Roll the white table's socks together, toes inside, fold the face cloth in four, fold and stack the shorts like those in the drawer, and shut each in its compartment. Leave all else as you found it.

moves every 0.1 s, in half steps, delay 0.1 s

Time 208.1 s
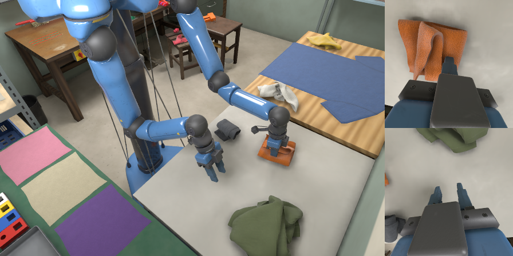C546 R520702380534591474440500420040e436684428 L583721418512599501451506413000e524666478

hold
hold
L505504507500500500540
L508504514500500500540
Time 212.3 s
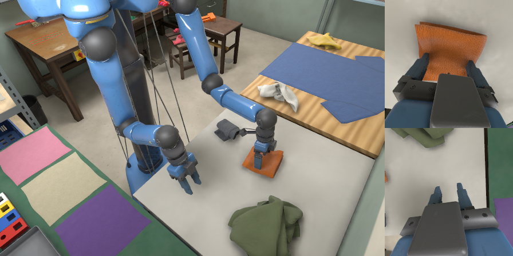C546 R496700365534591475440500420040e427685431 L569721412509599495447501415093e517670480

R470498476 L462508474
R475500483 L459508479500504500500
R481500494 L457508487
R483500497 L455508490501504503500
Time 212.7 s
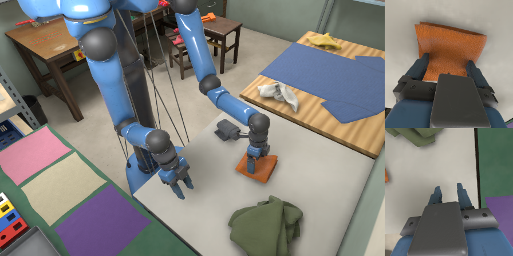C546 R489700361534591475440500420040e426685431 L560721406510599495445501417093e513670478

R480500498 L455508490
R480500498 L453508489499504502500
R483500497 L455508490499504502500
R481500496 L455508490499504502500
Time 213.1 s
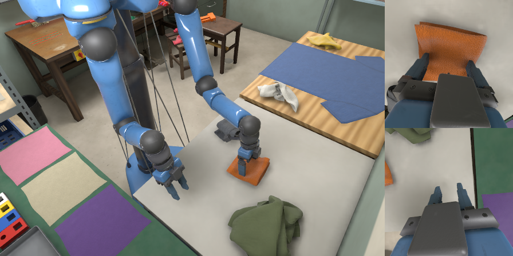C546 R485700361534591475440500420040e424685433 L552721404509599495443501418093e510671478

R481500496 L452508491501504503500
R481500496 L454508492502504501500
R483500497 L456508493
R488500500 L457508508499502502500
